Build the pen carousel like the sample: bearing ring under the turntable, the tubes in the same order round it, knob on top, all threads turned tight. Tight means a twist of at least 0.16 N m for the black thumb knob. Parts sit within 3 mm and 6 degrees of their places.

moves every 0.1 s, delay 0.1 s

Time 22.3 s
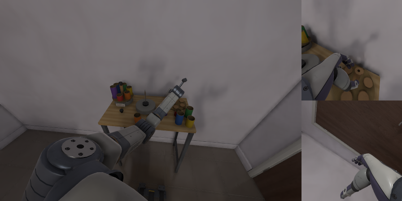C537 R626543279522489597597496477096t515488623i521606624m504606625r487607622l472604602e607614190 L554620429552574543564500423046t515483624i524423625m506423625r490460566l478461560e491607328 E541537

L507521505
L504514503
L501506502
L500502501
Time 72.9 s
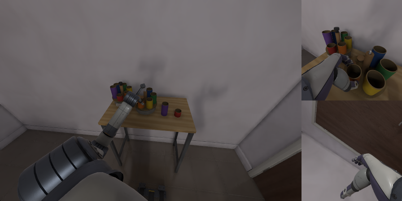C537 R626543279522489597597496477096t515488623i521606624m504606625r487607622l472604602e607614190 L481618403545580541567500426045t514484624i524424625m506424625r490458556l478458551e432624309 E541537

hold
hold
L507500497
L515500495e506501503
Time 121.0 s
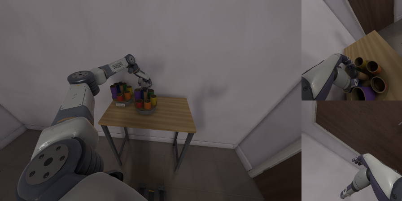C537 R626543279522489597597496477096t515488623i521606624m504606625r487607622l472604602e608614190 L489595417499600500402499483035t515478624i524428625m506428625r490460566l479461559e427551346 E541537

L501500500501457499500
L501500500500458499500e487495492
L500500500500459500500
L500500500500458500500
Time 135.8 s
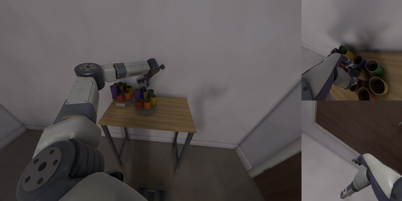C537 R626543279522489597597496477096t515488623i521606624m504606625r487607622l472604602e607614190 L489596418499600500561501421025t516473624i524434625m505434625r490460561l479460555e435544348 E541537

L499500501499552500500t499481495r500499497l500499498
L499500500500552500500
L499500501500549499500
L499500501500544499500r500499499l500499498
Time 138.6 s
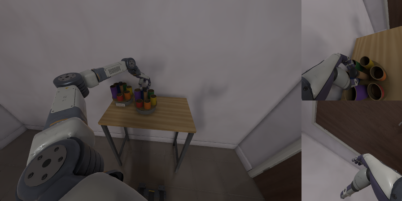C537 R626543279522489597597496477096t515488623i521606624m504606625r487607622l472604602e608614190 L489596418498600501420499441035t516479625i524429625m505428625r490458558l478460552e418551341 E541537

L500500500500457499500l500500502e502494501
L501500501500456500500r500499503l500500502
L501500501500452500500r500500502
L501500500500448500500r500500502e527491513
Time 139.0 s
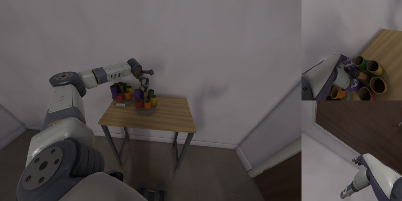C537 R626543279522489597597496477096t515488623i521606624m504606625r487607622l472604602e608614190 L489596417499600500471500404036t515479625i524428626m506428625r490460564l478460557e418549341 E541537

L500500500501446500500l500500502
L500500501501446501500
L500501501500446501500e550491516
L500501500499446500500
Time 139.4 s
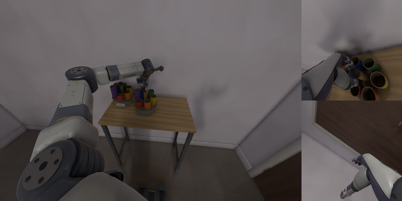C537 R626543279522489597597496477096t515488623i521606624m504606625r487607622l472604602e608614190 L489595418500600501546501411036t515479625i524428626m506428625r490460566l478460559e432546347 E541537

L500500500499445500500
L500501499499446500500
L501501499500451500500
L501501499500456500500e553505501
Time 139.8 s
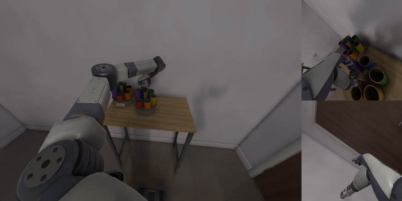C537 R626542279522489597597496477096t515488623i521606624m504606625r487607622l472604602e608614190 L489595418500600501596500471036t515479625i524428626m506428625r490460566l478460560e454545352 E541537

L501500499499469500500
L501499499500486500500
hold
L498500500500500500500
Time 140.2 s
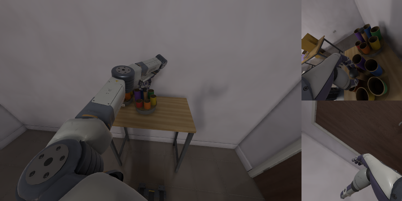C537 R626543279522489597597496477096t515488623i521606624m504606625r487607622l472604602e607614190 L490595417500600501599500516036t515479625i524428626m506428625r490460566l478460560e470547352 E541537

hold
Lt500497500i500503500m500501500
Lt500494500i500507500m500505500
L500501500500502500500t500494500
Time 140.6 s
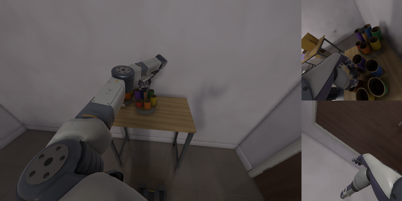C537 R626543279522489597597496477096t515488623i521606624m504606625r487607622l472604602e608614190 L489595418500600501599500517034t515478625i524429626m506428625r490460566l478460560e470547352 E541537

L500501500500504500500t500494500i500507500m500505500
L500500500500505500500t500500499i500501499m500505500
L500500501500515500500t500496499i500504499m500501500e482493501
L500501501499530500500t500489497i499507498m500503498r500500499l501500499
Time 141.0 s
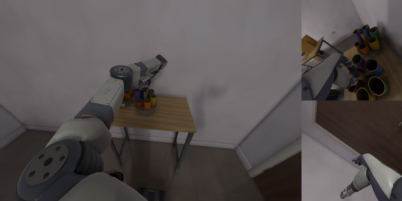C537 R626543279522489597597496477096t515488623i521606624m504606625r487607622l472604602e608614190 L489595418500600501599500512027t515476625i524433626m506433626r490460566l478460560e468547352 E541537

L500500500499542500500t501483496i499510498m500506497r500500497l501500497
L500500500500548500500
L500500500500550500500r500500497l501500497e448495492
L500500500500552500500t501483496i498510497m500506498r500500497
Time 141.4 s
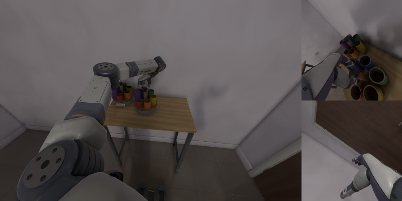C537 R626542279522489597597496477096t515488623i521606624m504606625r487607622l472604602e608614190 L489596418499600500590501457025t515474624i524434626m506434625r490460563l479460557e450544351 E541537

L500500500499553500500t501481495i498511497m500507498l500500498
L500500500499553500500t501479494m500508497r500500497l500500498e452506484
L500500500500553500500l500500498
L500500500500552500500i498512496r500499497l500499498
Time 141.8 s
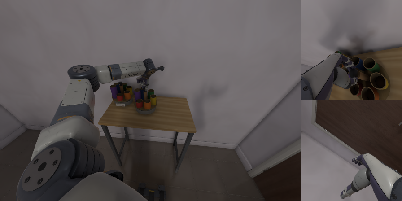C537 R626543279522489597597496477096t515488623i521606624m504606625r487607622l472604602e607614190 L489596418499600500533500406025t515474625i524435626m506434625r490460560l479460554e429545346 E541537

L499501500499551499500l500499498
L499500500499547499500
L499500500500543500500r499499498l500499499e491502495
L500500500500542500500
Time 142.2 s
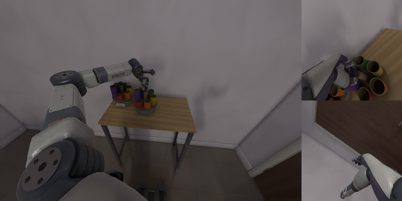C537 R626543279522489597597496477096t515488623i521606624m504606625r487607622l472604602e608614190 L489596417499600500460500408024t515473624i524434626m506434625r491459557l479459552e417549340 E541537

L500500500499541499500
L499500501499541500500r500498499l500500499
L500500501499543500500
L500500501499545500500
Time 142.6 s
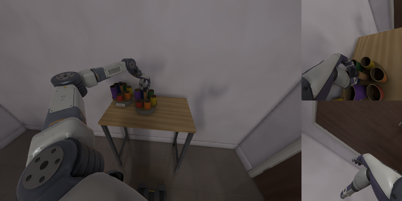C537 R626543279522489597597496477096t515488623i521606624m504606625r487607622l472604602e607614190 L489596418499600501414500448024t515473624i524434626m506434625r490458556l478458551e419550342 E541537

L500500500499543500500
L500500501499541500500
L500500501499536500500
L500500500499522500500
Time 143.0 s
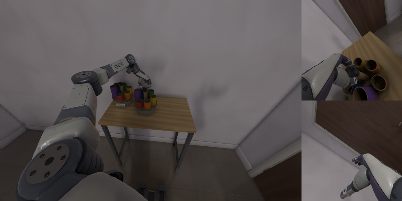C537 R626543279522489597597496477096t515488623i521606624m504606625r487607622l472604602e607614190 L489596418499600501400499509024t516473625i525434626m506434625r490457556l478459551e435551349 E541537

hold
hold
hold
L500500500499498501500t500486497i498509498m500506498
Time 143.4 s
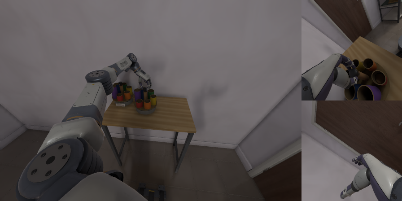C537 R626543279522489597597496477096t515488623i521606624m504606625r487607622l472604602e607614190 L489596418500600501404500528024t516473625i525434626m506434625r490457556l478459551e444551351 E541537

L500500500500494501500t500496499i499503499m500502499
L500500500500480500500t500501500i500499500m500499500
L499500500500466500500t500503500i500496500m500496500
L499500500501459499500t501504500i500493500m500494500
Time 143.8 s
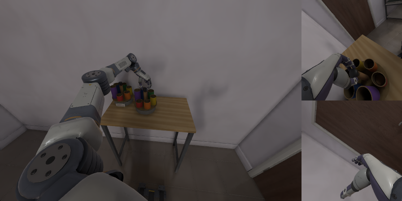C537 R626543279522489597597496477096t515488623i521606624m504606625r487607622l472604602e607614190 L489596418499600500401499515027t515475625i524434626m506433625r490457556l478459551e438552350 E541537

L500501500501456499500t500504500m500495500r500501502l500501501
L501500499500456499500t500502499m500498500r500502506l501502505e469495485
L501500499500457499500t499500500i499500500r500502504l501501504
L501500500501459499500r500502506l501501506
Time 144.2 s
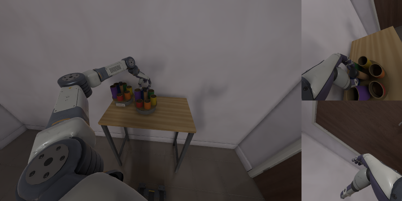C537 R626543279522489597597496477096t515488623i521606624m504606625r487607622l472604602e608614190 L489596418499600500412499453037t516479625i524427626m506427625r490458558l478460552e420551342 E541537

L500500500500459500500r500501505
L500500500500458500500r500501505l500501504
L500500501501456500500i500501500r500500502l500500502
L501500501501453500500r500500501e516492508
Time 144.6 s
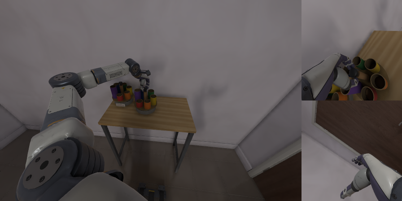C537 R626543279522489597597496477096t515488623i521606624m504606625r487607622l472604602e608614190 L489596417499600500455500411036t515479625i523428626m506428625r490460565l479461558e417550340 E541537

L501500501500448500500
L500499501500447500500
L500500501500447500500e543491517
L500500500500446500500
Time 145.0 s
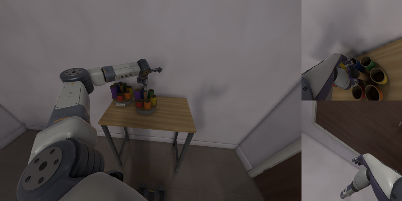C537 R626542279522489597597496477096t515488623i521606624m504606625r487607622l472604602e608614190 L489596418500600501526501403036t515478625i523428626m506428625r490460566l479461560e427547345 E541537

L500500500500447501500
L500501500499446501500e555499511
L501501499499447500500
L501500499500451500500
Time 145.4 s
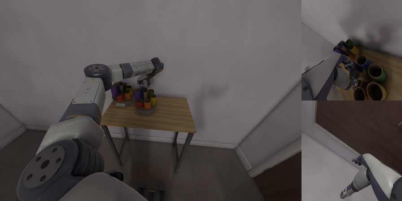C537 R626543279522489597597496477096t515488623i521606624m504606625r487607622l472604602e608614190 L489596418500600501582501442036t515478625i523428626m506428625r490460566l479461560e448545351 E541537

L501501499500457500500
L500501499500467500500e544503499
L500500499500483500500
L500498500500495500500
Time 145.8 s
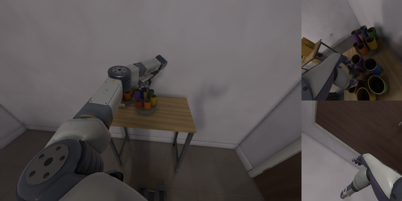C537 R626543279522489597597496477096t515488623i521606624m504606625r487607622l472604602e608614190 L489596418500600501600500508036t515479625i523428626m506428625r490460566l479461560e469547352 E541537

hold
hold
Lt500494500i500506500m500505500
L500501500500502500500
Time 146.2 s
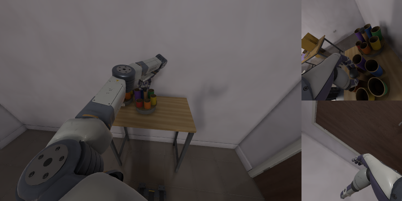C537 R626542279522489597597496477096t515488623i521606624m504606625r487607622l472604602e608613191 L489595418500600501599500517036t515479625i523428626m506428625r490460566l479461560e471546352 E541537

L500501500500503500500t500494500i500507500m500505500
L499500500500504500500t500500499i500502499m500505500
L500500500500512500500i500501499m500502500
L500500501500528500500t500490498i500506499m500502499
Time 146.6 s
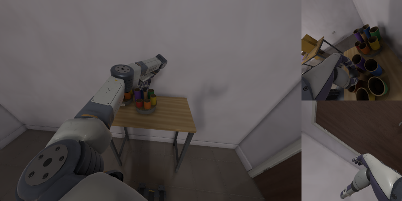C537 R626542279522489597597496477096t515488623i521606624m504606625r487607622l472604602e608613191 L489595418499600501599500513028t515476625i524433626m506433626r490460566l479461560e469546352 E541537

L500500501499540500500t501483496i499509498m500504498r500500497l501500497
L499500500499547500500m500505497e449491496
L499500500500551500500r500500497
L499500500500552500500t501483496i499509498m500506498r500500497l501500497
